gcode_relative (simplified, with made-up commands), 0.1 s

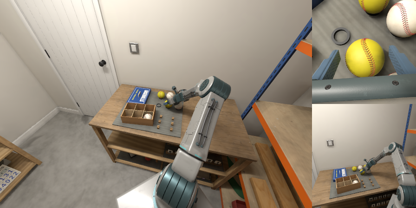R 637 -352 72, 67 10 -73, 15 -99 0, 85. Base. Head -28 42. Camera -3 111 757, 66 -34 -67, -47 -89 0

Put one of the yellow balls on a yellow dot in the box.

G91 G1 X0.6 Y0.7 Z-0.2 A0.0 B0.0 C0.0 S64.5
